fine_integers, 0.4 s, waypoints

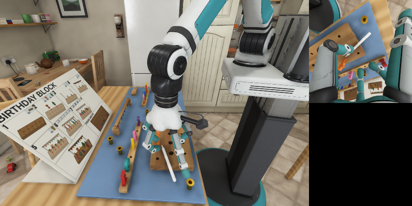R 374 510 134, 0 2 -100, 94 34 1, 50, tips 0 -40 142, 111 -36 131, 17 24 133, -17 24 133, -109 -36 132. Base. Camera 311 825 473, 25 -83 -51, -96 -27 -2
37415,51026,13421,-17935,-25671,-214,4992,0,-3960,14220,11137,-3612,13062,1746,2388,13318,-1735,2411,13309,-10950,-3570,13223,0,0,0

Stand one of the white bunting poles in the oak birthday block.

37614,48850,9953,-17395,-26160,-38,2829,0,-2298,13295,11254,-3644,12980,1204,1633,13300,-1191,1644,13291,-11292,-3672,12874,-1,1,0
